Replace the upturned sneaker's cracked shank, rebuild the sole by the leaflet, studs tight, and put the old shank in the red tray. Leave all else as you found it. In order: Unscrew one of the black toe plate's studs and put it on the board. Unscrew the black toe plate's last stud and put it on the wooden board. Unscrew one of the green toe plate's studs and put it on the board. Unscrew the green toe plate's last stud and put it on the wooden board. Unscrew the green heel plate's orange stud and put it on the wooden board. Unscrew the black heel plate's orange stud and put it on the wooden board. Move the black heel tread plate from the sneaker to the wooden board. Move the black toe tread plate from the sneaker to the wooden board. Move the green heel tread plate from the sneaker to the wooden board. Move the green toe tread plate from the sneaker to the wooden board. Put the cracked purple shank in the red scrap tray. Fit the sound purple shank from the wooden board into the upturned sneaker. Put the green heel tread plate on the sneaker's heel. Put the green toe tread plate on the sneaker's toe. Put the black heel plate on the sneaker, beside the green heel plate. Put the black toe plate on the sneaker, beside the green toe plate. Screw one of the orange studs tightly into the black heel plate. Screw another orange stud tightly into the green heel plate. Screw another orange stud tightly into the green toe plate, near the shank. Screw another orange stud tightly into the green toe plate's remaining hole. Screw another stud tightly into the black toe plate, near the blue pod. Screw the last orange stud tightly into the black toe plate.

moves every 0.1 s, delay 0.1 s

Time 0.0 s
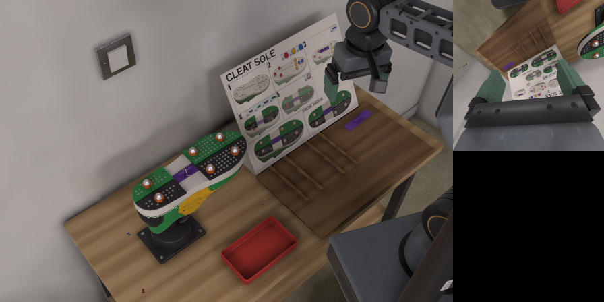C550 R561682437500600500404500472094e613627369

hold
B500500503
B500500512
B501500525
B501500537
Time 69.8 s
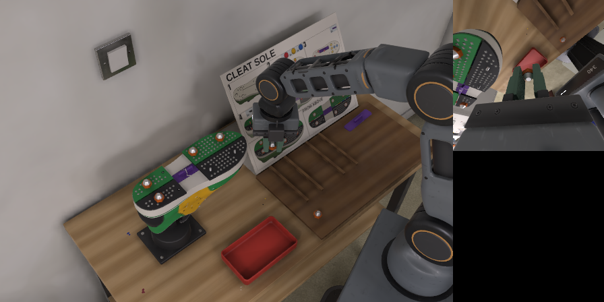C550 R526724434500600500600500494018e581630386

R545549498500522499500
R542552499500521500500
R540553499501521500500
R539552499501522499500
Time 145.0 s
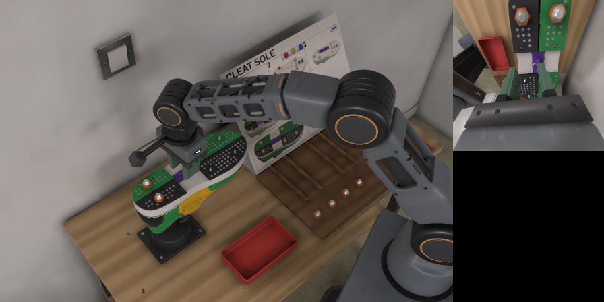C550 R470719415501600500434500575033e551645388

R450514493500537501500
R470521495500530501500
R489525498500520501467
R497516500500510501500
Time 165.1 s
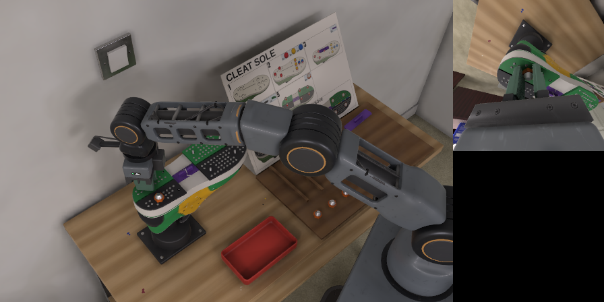C550 R452729412500600500503500600018e533666390

R500499500500445500500
R500499500500444500500
R500499500500443500500
R500499500500443500500
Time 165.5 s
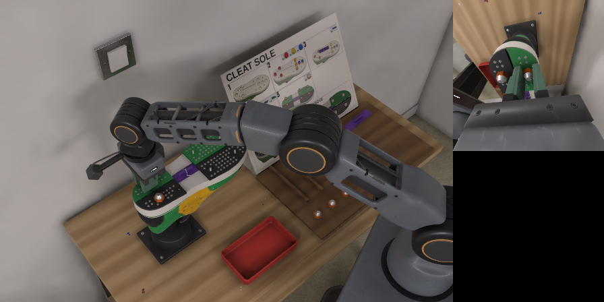C550 R452729412500600500428500569018e533666390

R500499500500444501500
R500499500500444501500
R500499500500443500500
R500499500500443500500
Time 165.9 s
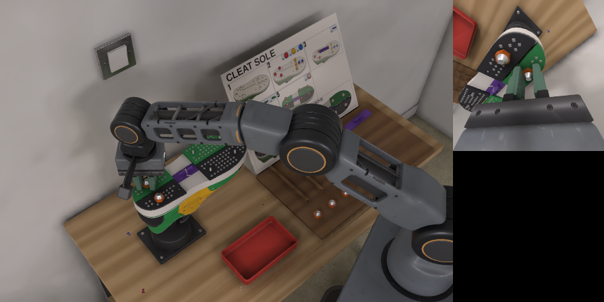C550 R452729412500600500401500490018e533665390

R500499500500443501500
R500499500501443501500
R500499500500443501500
R500499500500443500500
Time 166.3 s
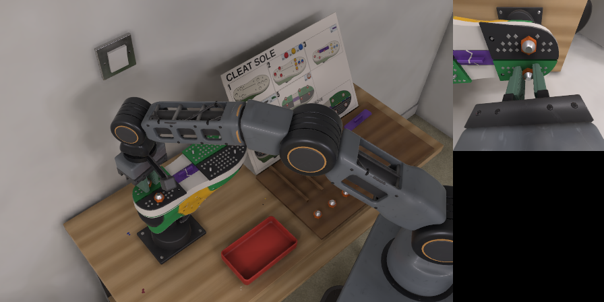C550 R452728412500600500445500417018e533665389

R500499500500444500500
R500499500500444500500
R500499500501443500500
R500499500501443500500
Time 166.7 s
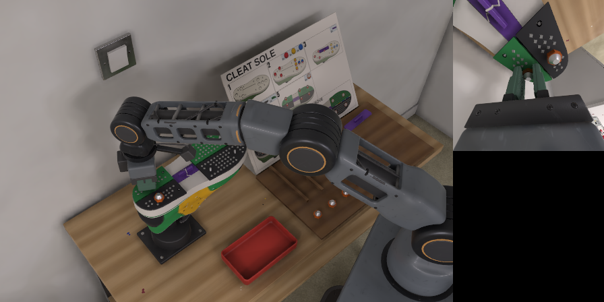C550 R452728412500600500528500404018e533666390

R500499500500443500500
R500499500500444500500
R500499500500444501500
R500499500500443501500
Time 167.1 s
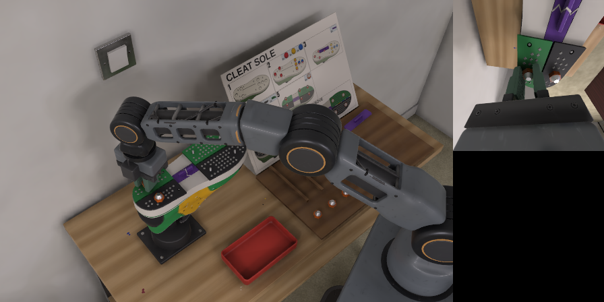C550 R452728412500600500591499459018e533666390

R500499500500443500500
R500499500500448500510
R500499500500468501509
R500499500500489501500
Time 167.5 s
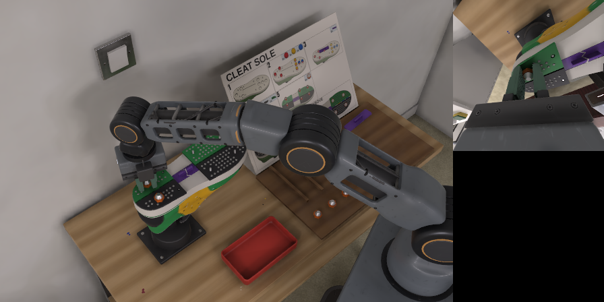C550 R452728412501600500593500537018e533666390

hold
R500499500500500500500
hold
R500501500500504500500
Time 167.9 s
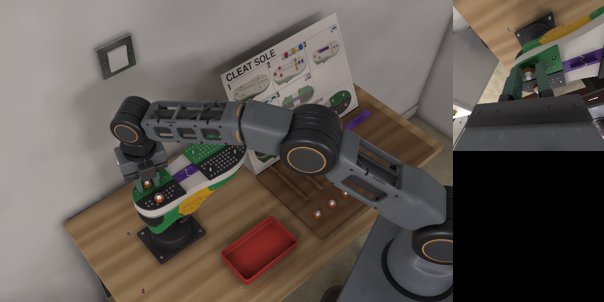C550 R452728412500600500591500541027e533666390

R500501500500525500500
R500500500500546500500
R500500500500554500500
R500500500500556500500
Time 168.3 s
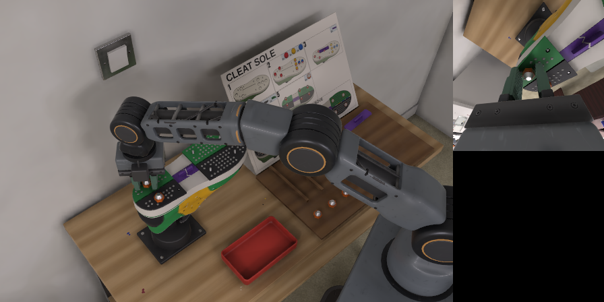C550 R452728412500600500600500495027e533666390

R500500500500557500500
R500500500500557500500
R500500500500557500500
R500500500499556500500
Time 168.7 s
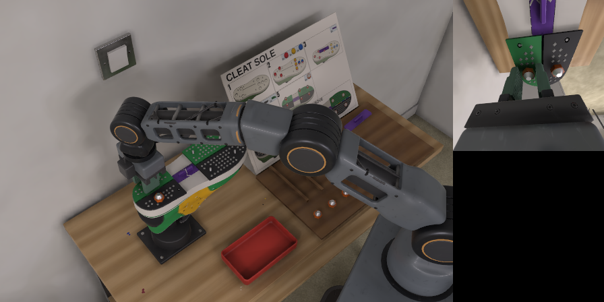C550 R452728412500600500560500420027e533666389

R500500500499556500500
R500500500500557500500
R500500500500557500500
R500499500500557500500
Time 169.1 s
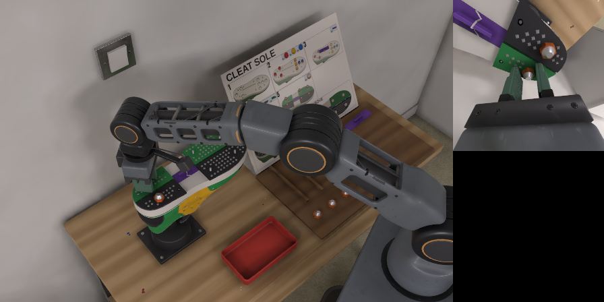C550 R452728412500600500477500403027e533666390

R501499500500556500500
R501500500499556500500
R500500500499557500500
R500500501500557500500
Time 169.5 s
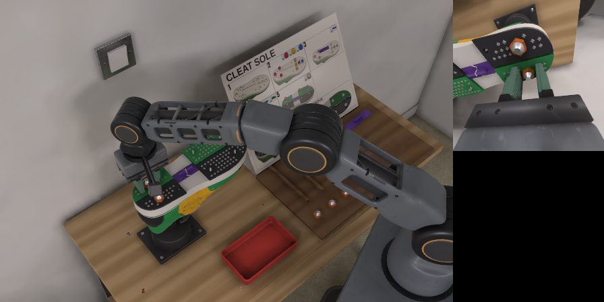C550 R452728412500600500411500455027e533665389

R500500500500556500500
R500500500500556500500
R500500500500557500500
R500500500500557500500
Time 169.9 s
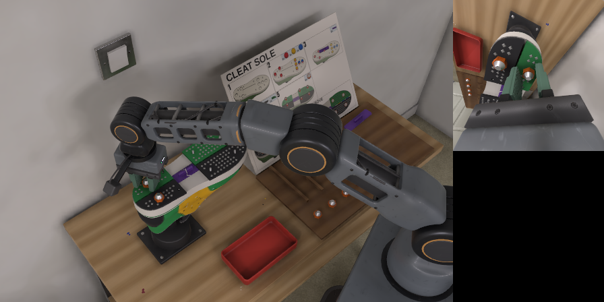C550 R452728412500600500408500539027e533665390

R500500500500557500500
R500500500500556500500
R500500500500556500500
R500500500500553500473
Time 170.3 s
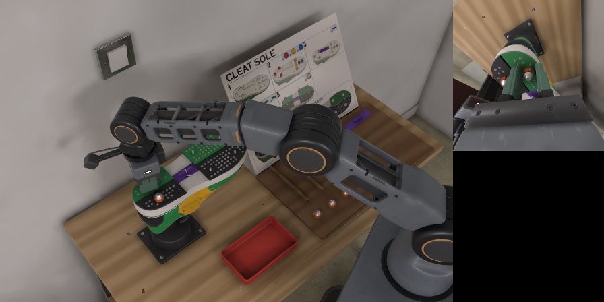C550 R452728412500600500471500596027e533666390

R500500500500533500500
hold
hold
hold
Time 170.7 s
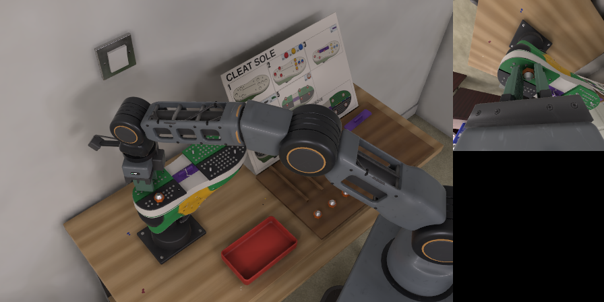C550 R452728412500600500510500599019e533666390

hold
R500500500500496500500
R500500500500476500500
R500499500500454500500
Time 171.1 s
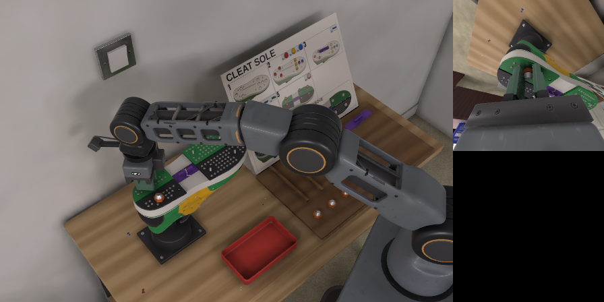C550 R452728412500600500502500600018e533666389

R500499500500445500500
R500499500500444500500
R500499500500444500500
R500499500500443500500
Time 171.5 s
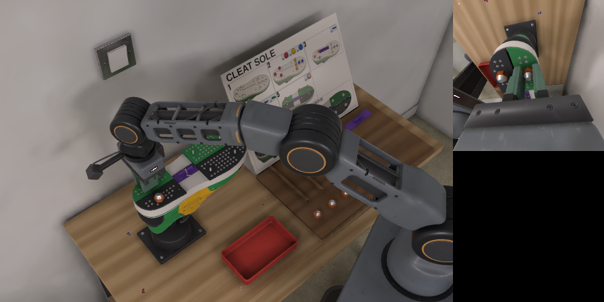C550 R452728412500600500428500569018e533666389

R500499500500443500500
R500499500500444500500
R500499500500444500500
R500498500500443500500
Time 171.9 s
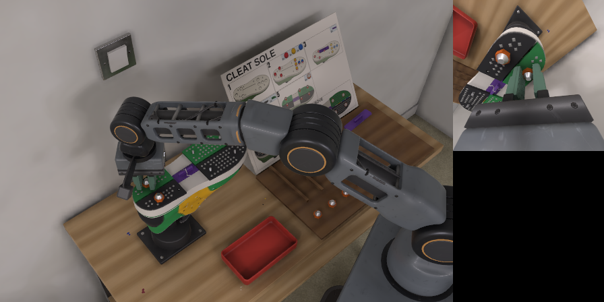C550 R452728412500600500401500490018e533665389

R500498500500443500500
R500498500500443500500
R500498500500443500500
R500498500500444500500
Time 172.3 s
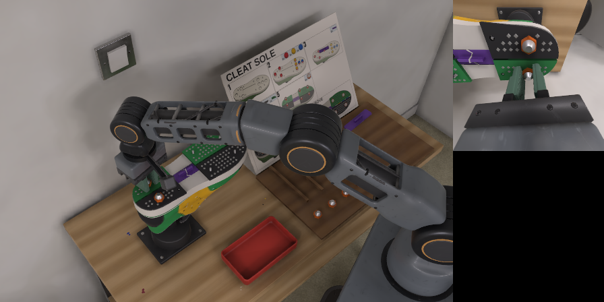C550 R452728412500600500444500417018e533665390

R500498500500443501500
R500498500500443501500
R500498500500444500500
R500498500500443500500
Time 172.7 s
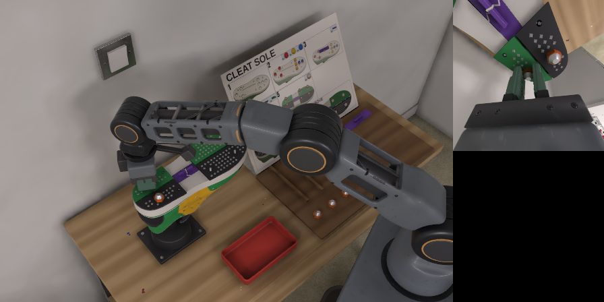C550 R452728412500600500528500404018e533665390

R500497500501443501500
R500497500501444501500
R500497500500443500500
R500497500500443500500
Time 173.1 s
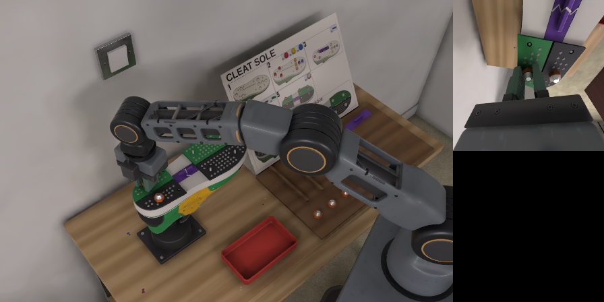C550 R452728412500600500591500459018e533665390

R500497500500443501500
R500500500500447500500
R500501500500468500500
R500501500500489500500
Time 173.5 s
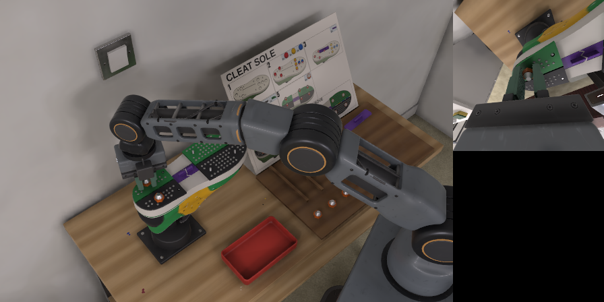C550 R452727412500600500593500537018e533666390

R501500500
hold
R500498500500501500500
R501489500500503500500
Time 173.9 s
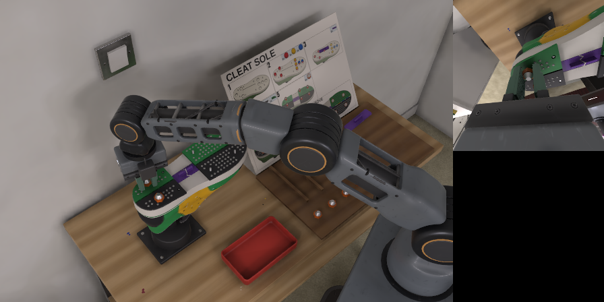C550 R452727412500600500591500541018e533665390

R506480501500506500500
R523480504500509500500
R542487508500511500500
R555493510500512500500
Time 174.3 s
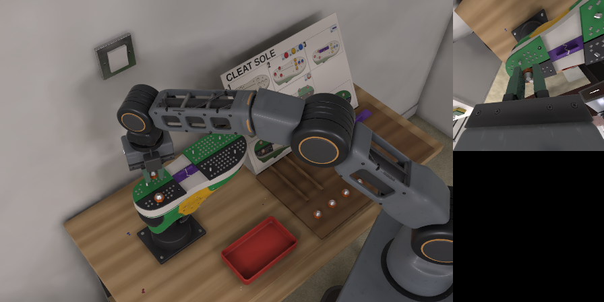C550 R459720413500600500595500531018e538659389

R560498511500513499500
R562500511500513499500
R562500511500513499500
R562501511500513499500
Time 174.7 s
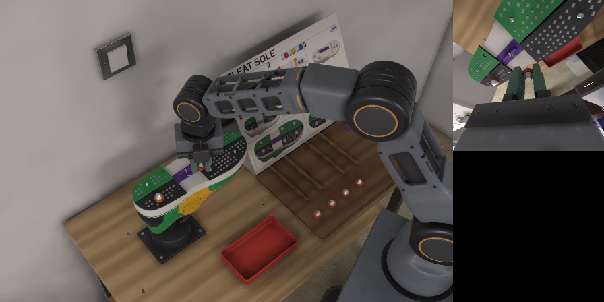C550 R486719418499600500599501512018e557641388

R562502512500513499500
R561505514500513499500
R560509515500514499500
R559514516500514499500
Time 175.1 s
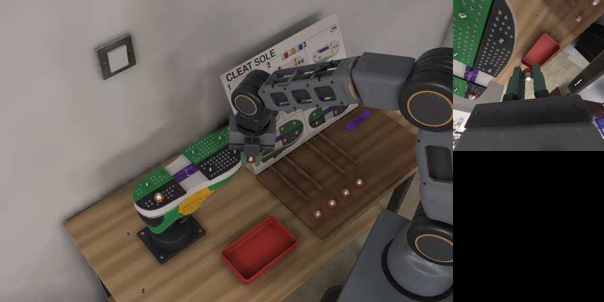C550 R513721423500600500600500491018e576631384

R558518518500513499500
R556522520500513499500
R552526521500514499500
R550530522501514499500
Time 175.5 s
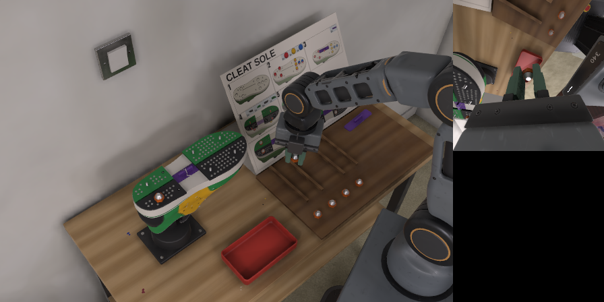C550 R539729430500600499596500471018e587629382

R549534523501513499500
R547535524500513500500
R547535524500513500500
R548536524501513499500
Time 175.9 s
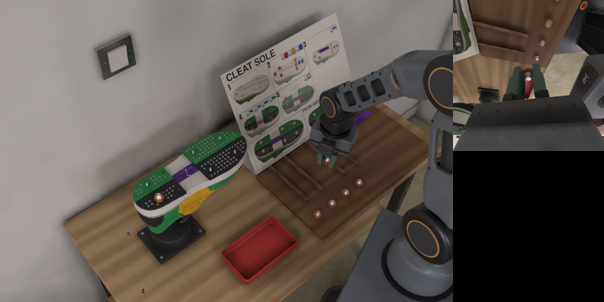C550 R560744440499600499588500452018e588630389

R548536524501513499500
R547535524500512499500
R547535524501512499500
R544536522501513499500
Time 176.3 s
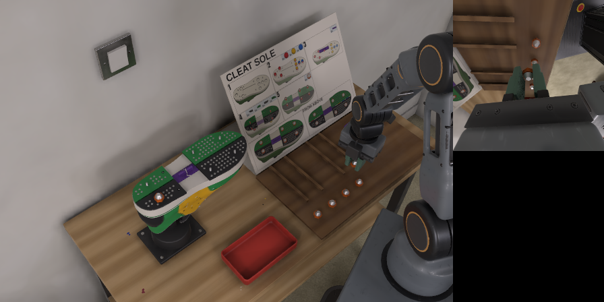C550 R581760449499600499577500436018e590635405

R539536519500512499500
R525534514500509499500
R511529507501507500500
R503520503501504500500
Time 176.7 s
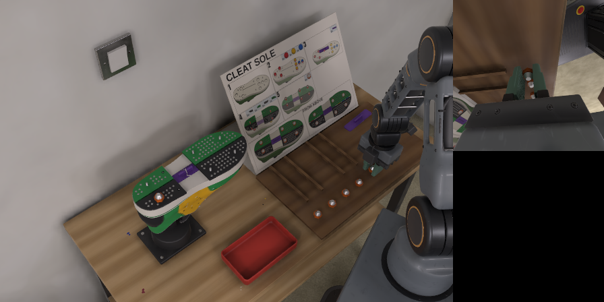C550 R595775456500600499565500424018e596645421

R501511501
hold
hold
R500502500500500500512
hold
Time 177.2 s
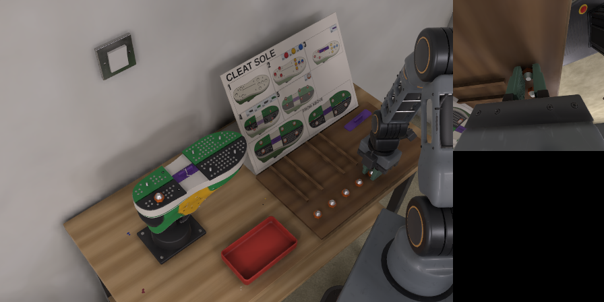C550 R595779456500600500563500422018e597649426

hold
hold
R500500501
hold
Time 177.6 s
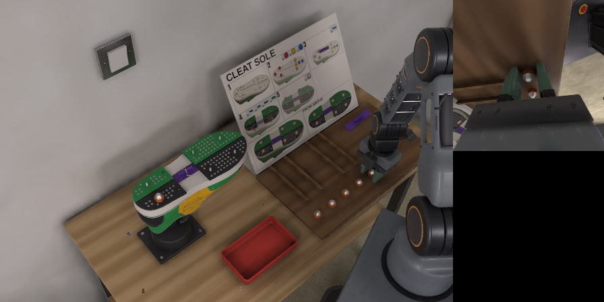C550 R595779456500600500563500422030e596649426

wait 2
R499488500500507500500
R497477498500515500500
R486470491500523500500
R473468485500530500500
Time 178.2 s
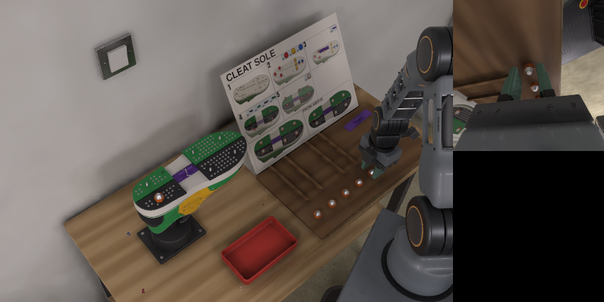C550 R595774456500600500554500416030e596646422

R461467479500534500500
R454469475499536500500
R452470473499537501500
R452469473500537501500
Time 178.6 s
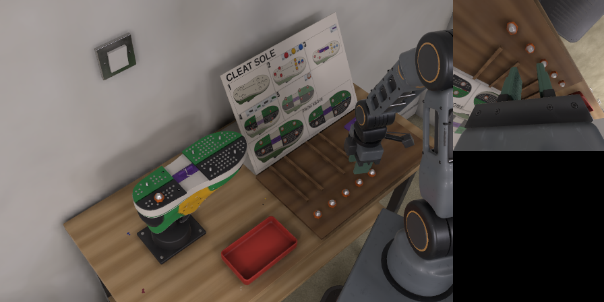C550 R579759448501600500506500400030e589636406

R452469473499537501500
R452469473499537501500
R452469474499537501500
R451469474499537501500
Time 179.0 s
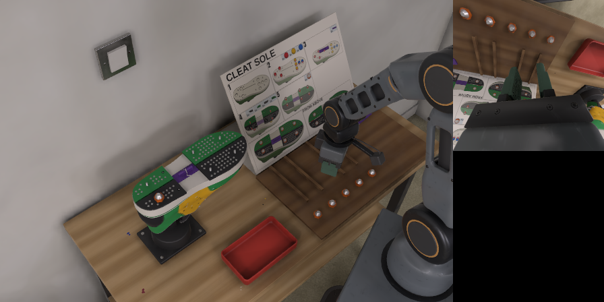C550 R558746436501600501451501413030e587630390

R451470474499537501500
R451470474499537501500
R449472475499537501500
R447475476499538501500
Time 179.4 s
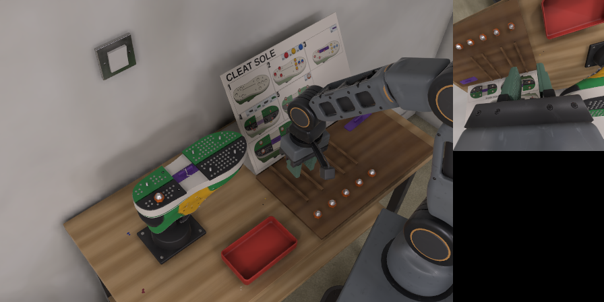C550 R536732425500600501412501453030e587629381

R444480477499538501500
R443483479499539501500
R441487481499539500500
R439491482499538500500
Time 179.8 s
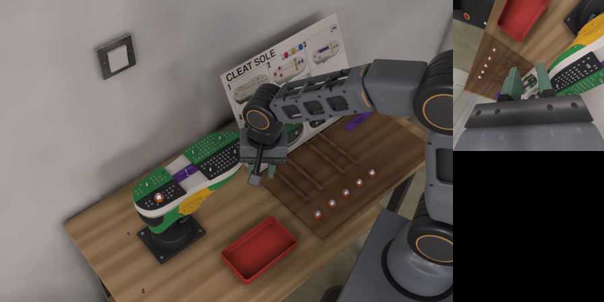C550 R512722415500600501401500510030e578630381

R438495483499538501500
R438498485500538501500
R438500486500537501500
R439502487500537501503
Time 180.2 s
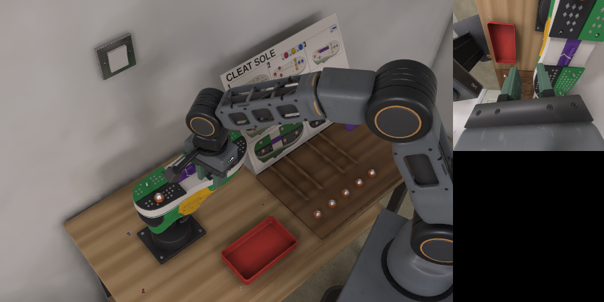C550 R486719408501600500423500564030e561638384

R446508489499536501500
R456515491499534501500
R474521495500527501500
R490523498500518500470
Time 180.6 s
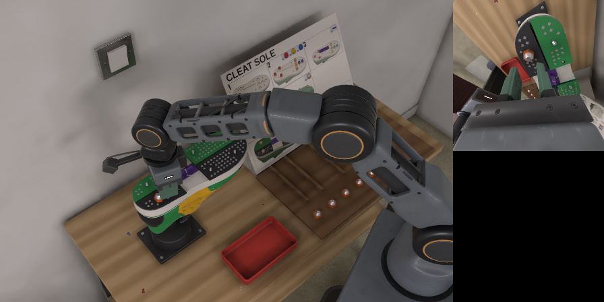C550 R462722403500600500468500595030e543652384

R498515500500509501500
R500506500500503501500
R500500500
hold
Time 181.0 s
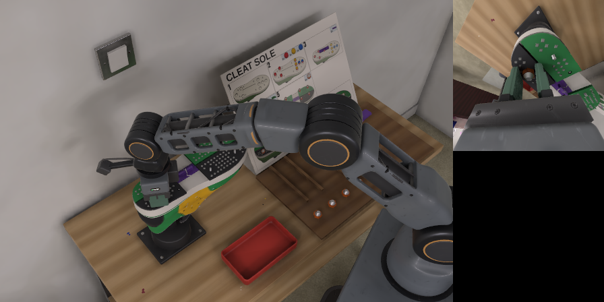C550 R460729403500600500485500599021e540655385

R500500500
hold
hold
R500500500500477500500
R500500500500453500500
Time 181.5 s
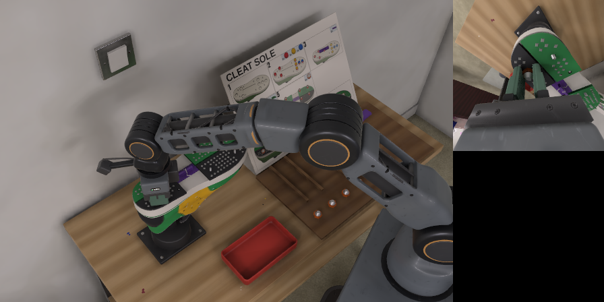C550 R460729403500600500480500598018e540655385

R500500500500446500500
R500500500500446500500
R500500500500446500500
R500500500500446500500
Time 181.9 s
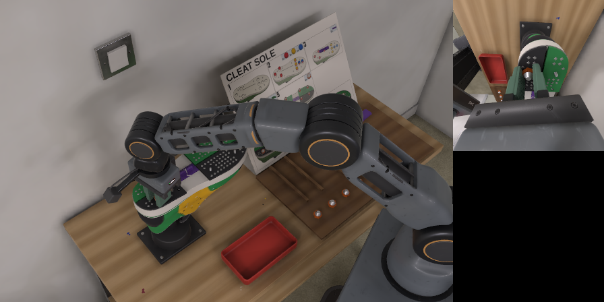C550 R460729403500600500415500552018e540655385

R500500500501446500500
R500500500501446500500
R500500500500446500500
R500500500500447500500
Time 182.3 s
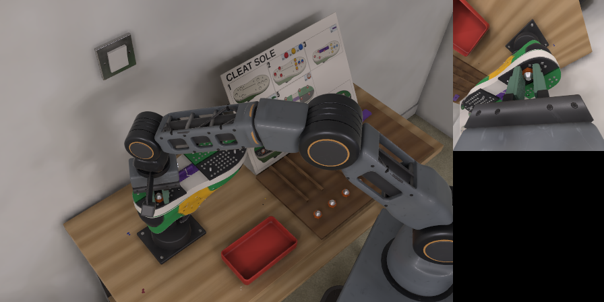C550 R460729403500600500404500472018e540655385

R500500500500447500500
R500500500500446500500
R500500500500446500500
R500500500500446500500
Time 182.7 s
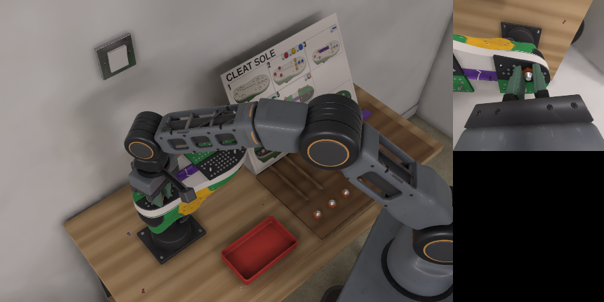C550 R460729403500600500456500410018e540655385

R500500500500447501500
R500500500500446501500
R500500500500446500500
R500500500501446500500
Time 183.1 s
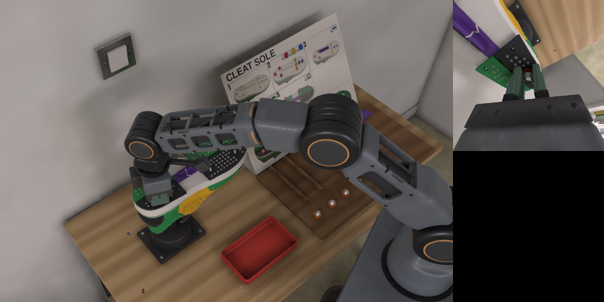C550 R460729403500600500536500407018e540655385

R500500500501446500500
R500500500500447500500
R500500500500447501500
R500500500500446501500
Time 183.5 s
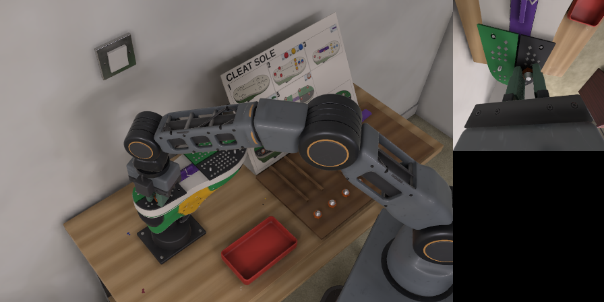C550 R460729403500600500593499463018e539655385

R500500500500446500500
R500500500501450500510
R500500500500469501509
hold
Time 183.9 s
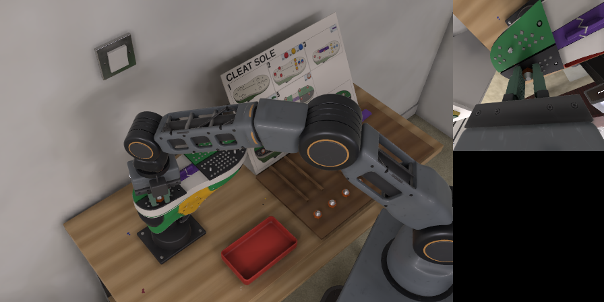C550 R460729403500600500593500538018e539655385

R500500500500499500500
hold
hold
R500500500500504500500
